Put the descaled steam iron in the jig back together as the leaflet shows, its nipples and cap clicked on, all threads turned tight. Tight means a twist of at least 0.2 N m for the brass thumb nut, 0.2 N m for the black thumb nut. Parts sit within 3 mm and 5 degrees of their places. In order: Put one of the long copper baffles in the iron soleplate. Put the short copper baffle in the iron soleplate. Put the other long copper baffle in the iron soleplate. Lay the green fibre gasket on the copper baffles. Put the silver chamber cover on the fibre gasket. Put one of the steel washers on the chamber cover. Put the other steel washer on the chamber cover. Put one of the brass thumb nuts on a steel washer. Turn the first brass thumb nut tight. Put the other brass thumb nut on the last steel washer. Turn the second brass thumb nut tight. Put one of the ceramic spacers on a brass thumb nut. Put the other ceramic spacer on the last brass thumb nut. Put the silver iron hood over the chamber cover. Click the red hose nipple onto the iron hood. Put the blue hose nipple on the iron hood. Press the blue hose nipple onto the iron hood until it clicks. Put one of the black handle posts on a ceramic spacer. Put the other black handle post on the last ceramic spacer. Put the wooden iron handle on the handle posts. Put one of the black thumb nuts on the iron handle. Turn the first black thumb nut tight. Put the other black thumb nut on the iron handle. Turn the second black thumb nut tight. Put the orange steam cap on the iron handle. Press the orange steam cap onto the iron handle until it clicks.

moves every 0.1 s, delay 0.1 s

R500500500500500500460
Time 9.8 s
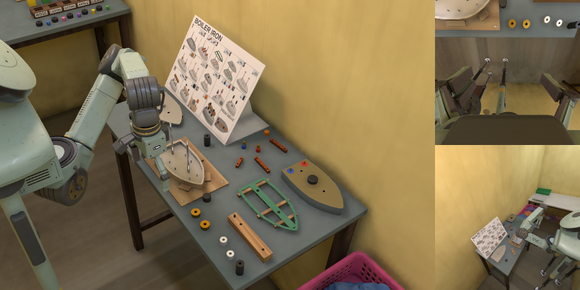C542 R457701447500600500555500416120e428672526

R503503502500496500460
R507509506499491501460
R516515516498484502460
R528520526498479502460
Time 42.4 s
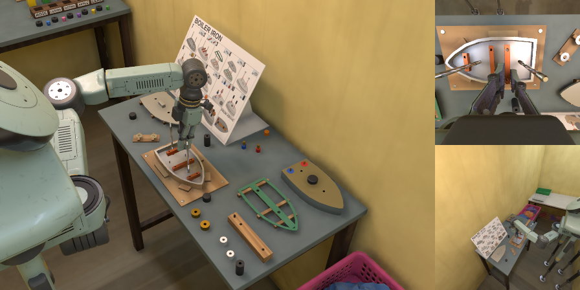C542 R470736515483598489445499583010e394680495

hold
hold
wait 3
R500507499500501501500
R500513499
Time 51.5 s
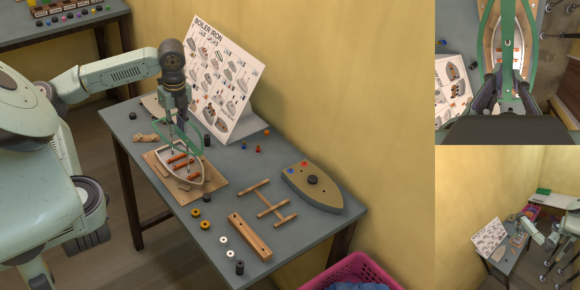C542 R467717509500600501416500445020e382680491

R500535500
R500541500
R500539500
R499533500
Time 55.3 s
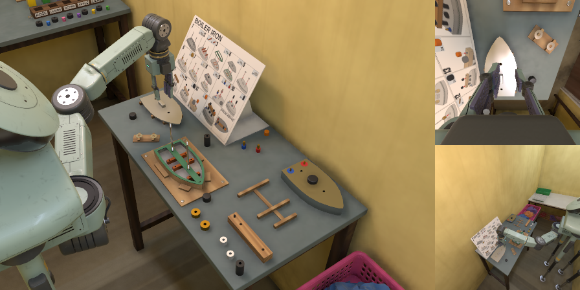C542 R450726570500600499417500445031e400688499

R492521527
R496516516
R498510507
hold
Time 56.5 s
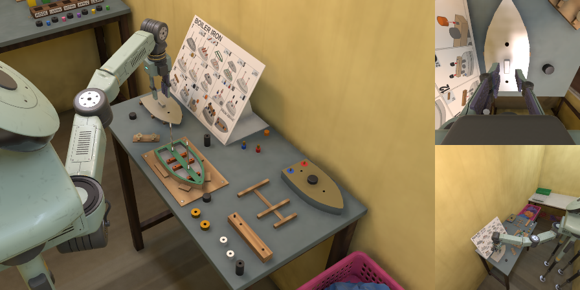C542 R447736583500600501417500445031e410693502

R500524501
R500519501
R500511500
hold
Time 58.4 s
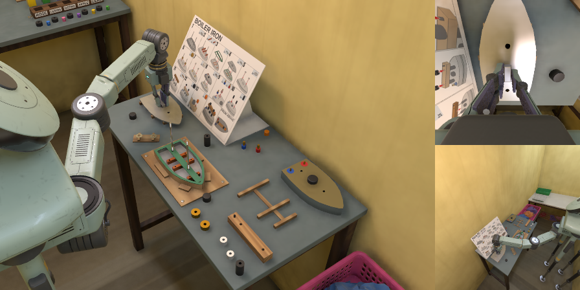C542 R447744583500600501417500445014e408697502

R519459474
R524457462
R526460455
R527463449e484485493
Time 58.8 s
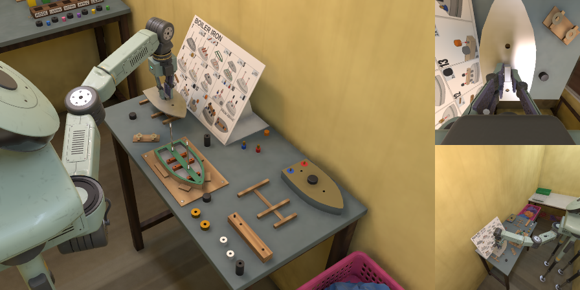C542 R454728572499600502417500445014e402687499

R525466446
R522468444
R519470442
R516472439
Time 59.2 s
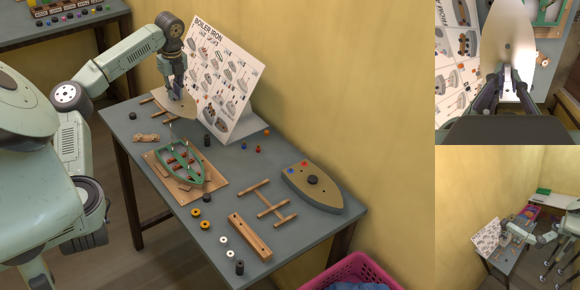C542 R463716553499600502417501445014e397683497

R513476438
R510480436
R506484436
R502493444
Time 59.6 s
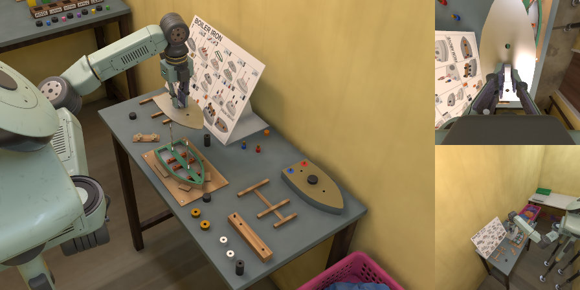C542 R468706527500600502417501445014e391677493

R500502455
R499509471
R499511485
R499508495
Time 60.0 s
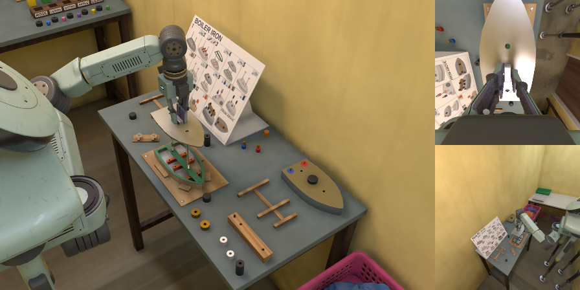C542 R468706509499600502417500445014e385675490

R500503499
hold
hold
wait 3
R500506501
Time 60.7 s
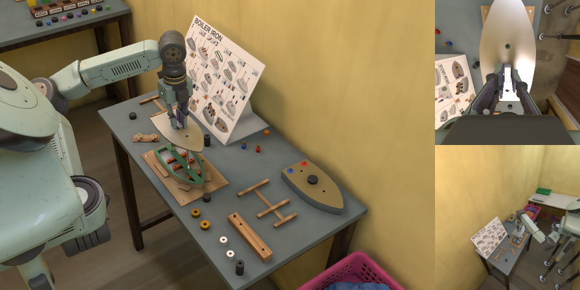C542 R468708507500600501417500445014e385676490

R500514501e498510504
R499521501
R500526500
R500535501
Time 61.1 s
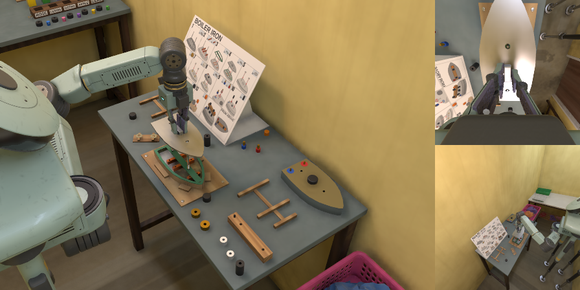C542 R468715508500600501417500445014e384679491

R500543500
R499542500500500500500
R499535500
R500525500
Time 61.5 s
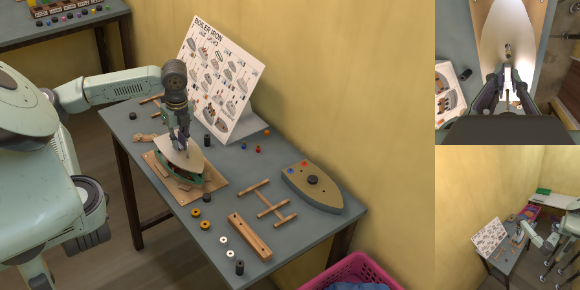C542 R468733508499600501417500445014e381688493

R500517500
R500512500
R500510500
R500507500
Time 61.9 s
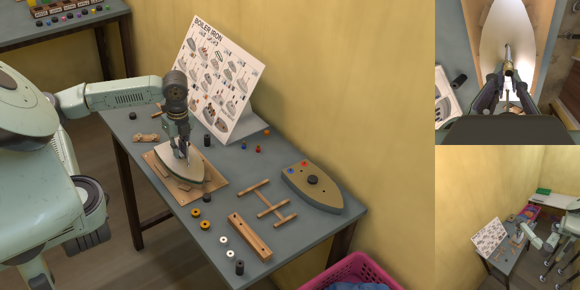C542 R468739508499600501417500445014e380690493

hold
hold
R500500500500500501510
R500500500500500501505
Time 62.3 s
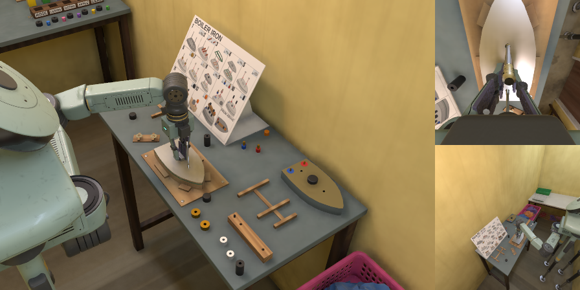C542 R468740508499600501417500445014e380691493

hold
hold
hold
hold
R500490500500500500519
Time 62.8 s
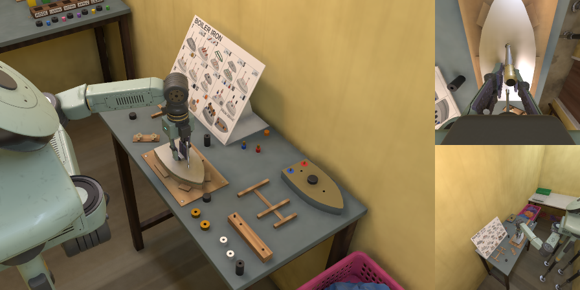C542 R468740508499600501417499445019e380691493

R500478500e502493499
R500461500
R500449499
R500441500
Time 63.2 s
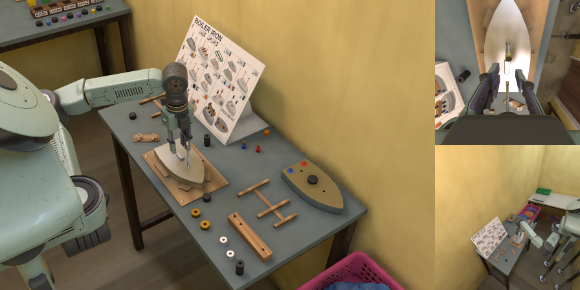C542 R468726508499600501417500445038e382685492

R499444501
R493455506500500500500
R485470513
R472489523
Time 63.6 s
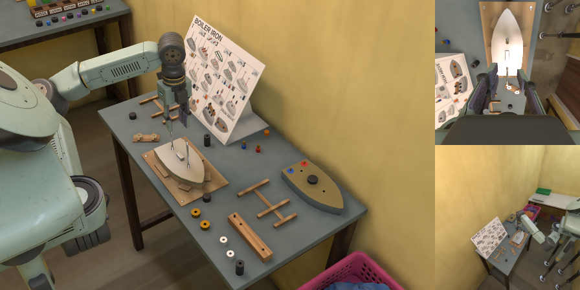C542 R466708509499600501417500445038e384677490

R464506531500501500500e477506491
R460520534500505500500e473509489
R462527533500509500500e475514492
R463533532500514500500e477512491
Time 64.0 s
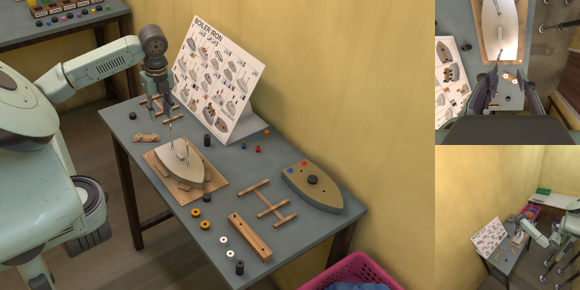C542 R452711522499600501414500449038e376678486

R464536531500518500500e479512491
R466537529500521500500
R469537527500522500500e485518496
R474535522500521500500e488510495
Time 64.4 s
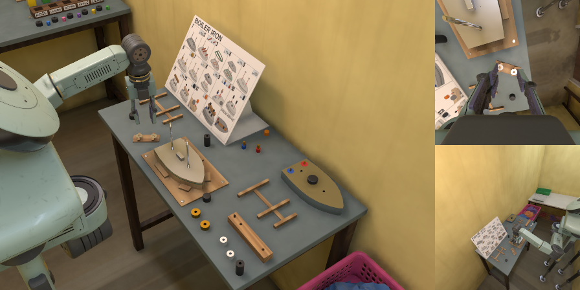C542 R438726534500600500404500473038e367685484

R480529517501518500500
R488522510501514500500
R494516506500510500500
R498507502
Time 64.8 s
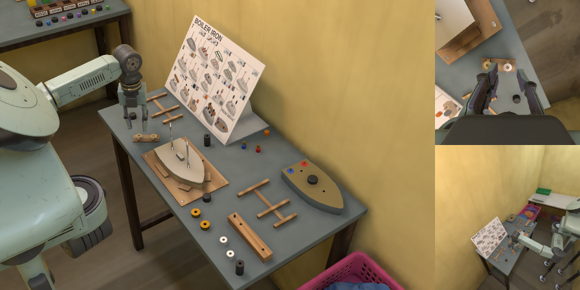C542 R431738541500600500400500496038e363690482

R500502500
R500499500501500501500
R500500500
hold
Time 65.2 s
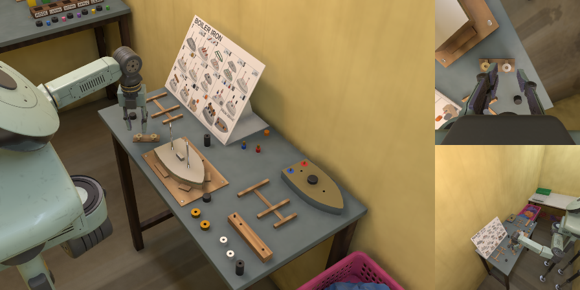C542 R430739541499600501400499499038e363691483

hold
hold
R501511501
R501521502
R501523501
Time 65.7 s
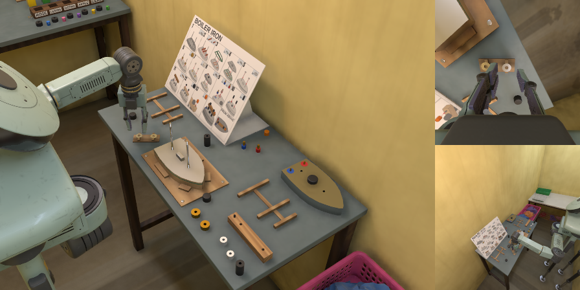C542 R431741541499600501400499499038e363693483

R500518500
R500510500
hold
hold
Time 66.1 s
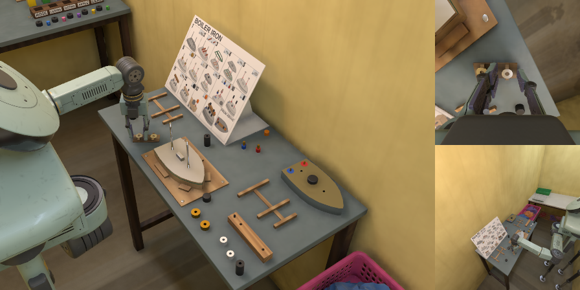C542 R431748541499600501400499499038e362695483

R500500500
R500500500500499499481
hold
R500500500500500500500
R500500500
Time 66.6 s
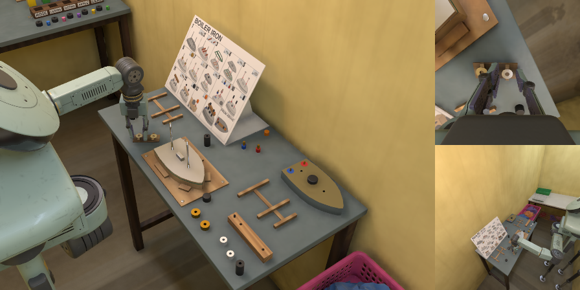C542 R431748541500600501400500498026e362695483

hold
R500500500500500500497
hold
hold
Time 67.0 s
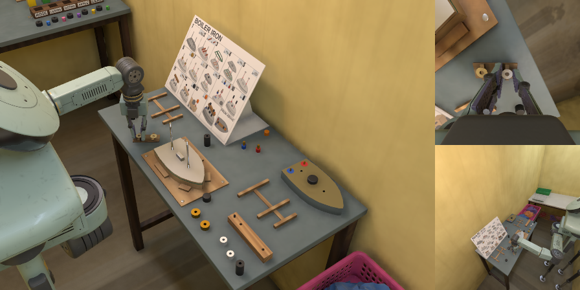C542 R431748541500600501400500498020e362695483

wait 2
R500489500
R501476499500499500500
R507459494500498500500
R516449488500496500500
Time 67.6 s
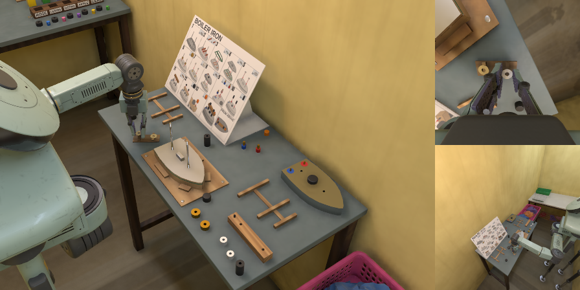C542 R431741541500600501400500497020e363691483

R526446481500495500500
R535449474500494500500
R541455469499493500500
R544462467499492500500e526479507
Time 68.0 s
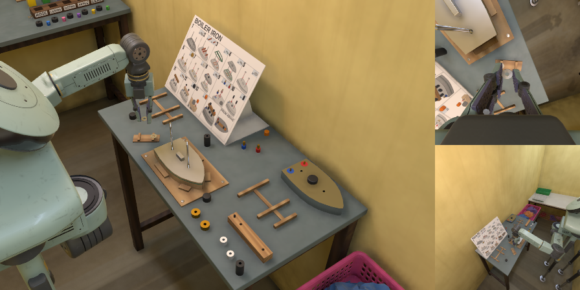C542 R443720532500600501401500490020e371678483

R541471470500493500500e525492511
R535478474500494500500e522496511
R526485480499494500500e518500510
R517491487499495500500e512500506
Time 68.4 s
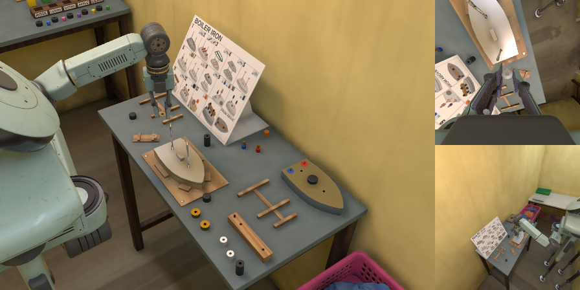C542 R458708520499600501402500480020e380675487

R508497495
R503499499
hold
hold
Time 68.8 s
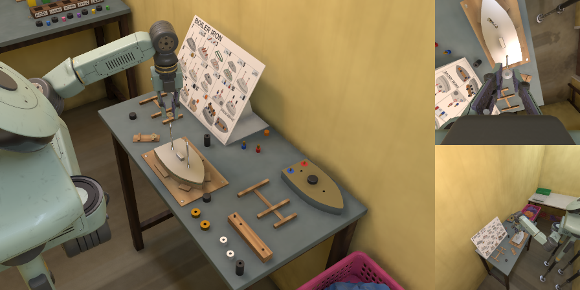C542 R461707518499600500403499477020e382675488

hold
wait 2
R500510500
R499519500
R499522500
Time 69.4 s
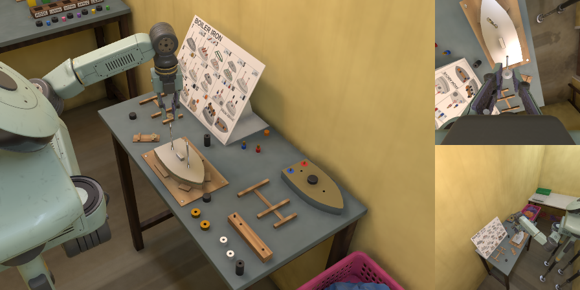C542 R461709518499600500403499477020e382675488

R499519500
R500523500
R500529500
R500538501
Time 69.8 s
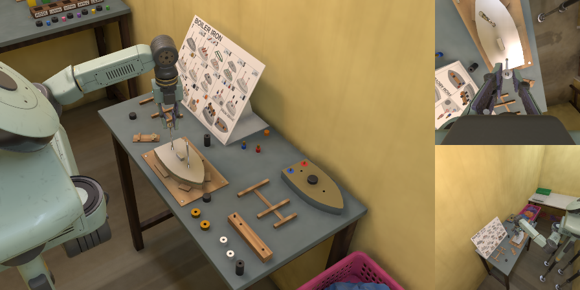C542 R461720518499600500403499477020e379681489

R500542500
R500539500
R500533500
R500522500
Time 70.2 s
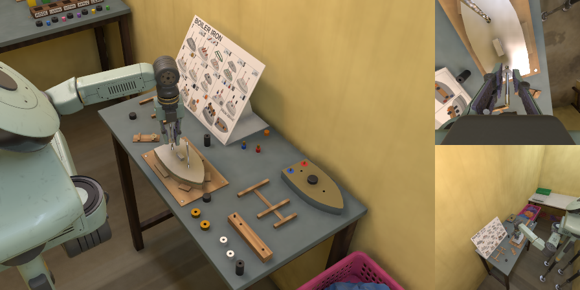C542 R461736518499600500403499477020e377688491

R500514500
R500507500
R500503500
R500500500
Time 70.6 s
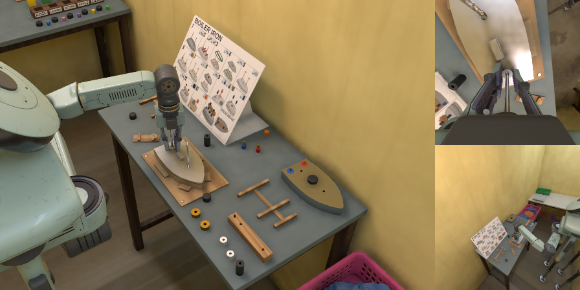C542 R461740518499600500403499477020e376690491

hold
R500499500500500500507
hold
R500500500
hold
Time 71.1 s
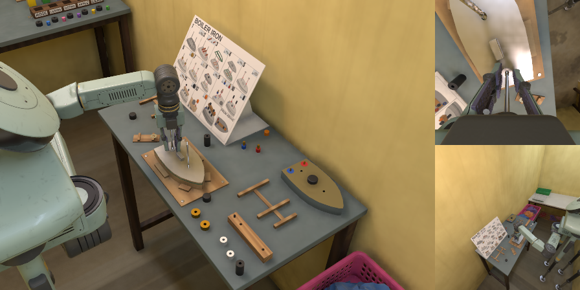C542 R461740518499600500403499477025e376690491

hold
hold
R500489500500500500511
R500475500
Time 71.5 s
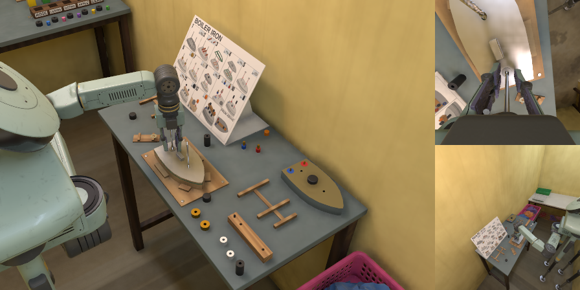C542 R461739518499600500403499477028e376689491

R500458500e506483498
R500449499
R500448500
R499456501500500500500
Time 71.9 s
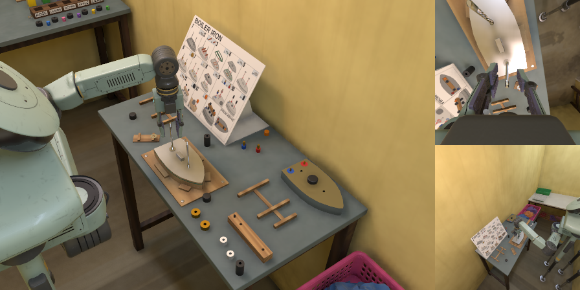C542 R461720518500600500403500477038e379681489

R494469508500502500500
R487482517500505500500
R475498531500509500500
R467515541500510500500
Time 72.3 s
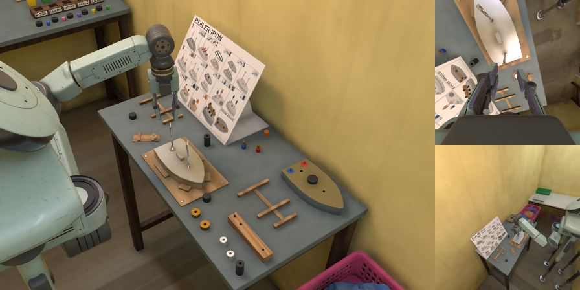C542 R458711522500600500402500482038e379678488

R466534542500510500500e485513497
R473546535500509500500e486513497
R480550524501506501500e488520500
R489547514501504500500
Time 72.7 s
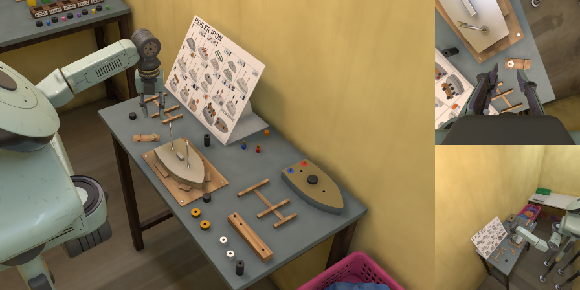C542 R444727539500600500400500496038e373686488

R496536506
R498524502501502500500
R500512500
R500505500500500500500
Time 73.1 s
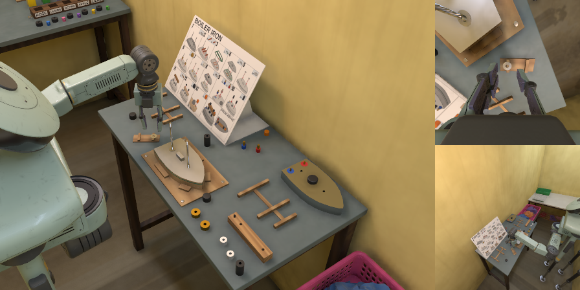C542 R443738541500600501400500498038e371691488

hold
hold
hold
R500511500
R500521500
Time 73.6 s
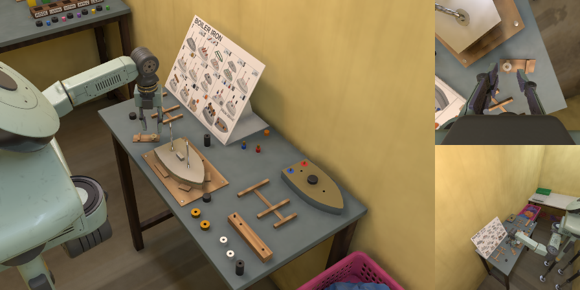C542 R443739541500600501400500498038e371692489

R499524500
R499519500
R500511500
hold
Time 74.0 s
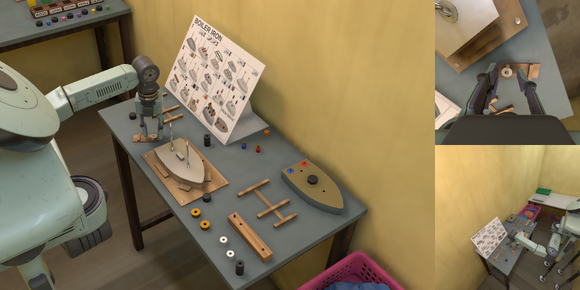C542 R443747541500600500400500498038e370696489

R500500500
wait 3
R500500500500500500481
hold
hold
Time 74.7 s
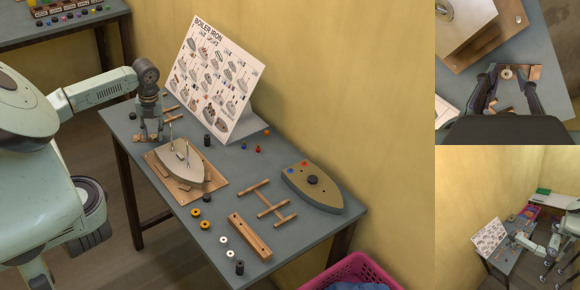C542 R443748541500600501400500498036e370696489

hold
hold
R500500500500500500497
hold
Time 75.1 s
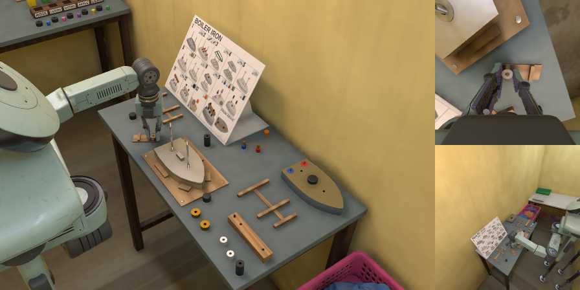C542 R443748541500600501400500498020e370696489

hold
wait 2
R500488499
R500474498500501500500
R501455491500502500500
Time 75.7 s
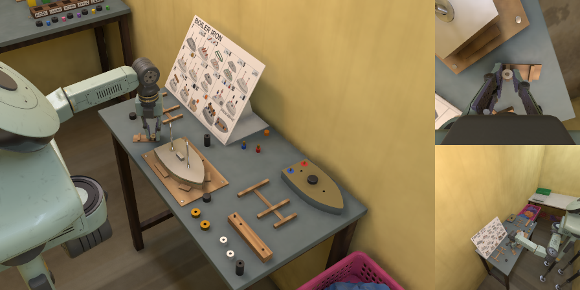C542 R443747541500600500400500498020e370696489

R503444482500504500500
R508440469500505500500
R513447458500507500500
R521457450499508501500
